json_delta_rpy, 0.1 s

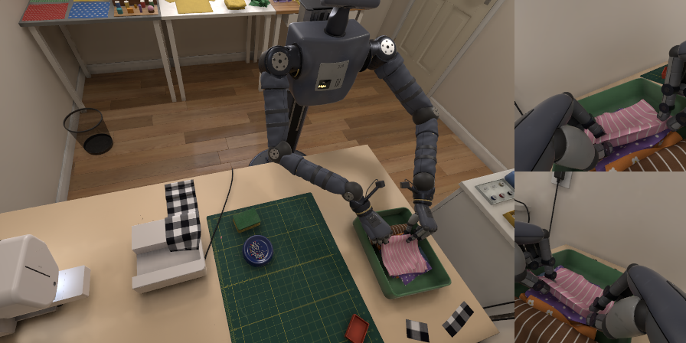R 699 32 820, 32 41 -85, 92 6 38, 0, tips 18 36 126, 21 50 125, 6 45 63, -10 43 56, -22 42 51. L 721 131 811, 33 -43 -84, -91 8 -40, 0, tips 16 -37 125, 17 -51 125, 6 -45 63, -10 -43 56, -22 -42 51. Base. Camera 874 -573 1677, -54 23 -81, 28 96 8

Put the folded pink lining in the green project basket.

{"right": {"position": {"x": -0.9, "y": 0.2, "z": -0.8}}, "left": {"position": {"x": -0.6, "y": 0.2, "z": -0.3}}}
